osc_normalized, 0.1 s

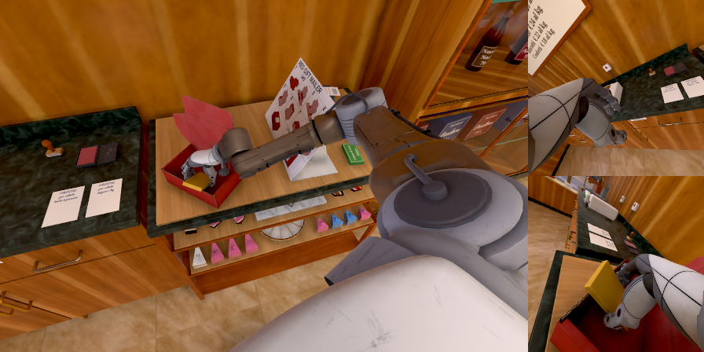R 675 -179 68, 8 19 -98, 77 61 18, 60, tips 12 10 134, 25 85 135, 6 87 135, -12 85 131. L 562 454 401, 21 1 -98, -97 -9 -21, 40, tips 14 -22 134, 25 -79 136, 6 -78 135, -11 -79 132. Base. Head -36 50. Camera 118 -45 720, 52 -38 -76, -59 -81 0

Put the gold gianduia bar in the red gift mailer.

[0.006, -0.011, 0.025, -0.003, 0.001, -0.028, 0.14, 0.000, 0.000, 0.000, 0.000, 0.000, 0.000, 0.000, 0.000, 0.000, 0.000, 0.000, 0.000, 0.000, 0.000, 0.000, 0.000, 0.000, 0.000, 0.23, 0.000, 0.000, 0.000, 0.000, 0.000, 0.000, 0.000, 0.000, 0.000, 0.000, 0.000, 0.000, 0.000, 0.000, 0.000, 0.000, 0.000]
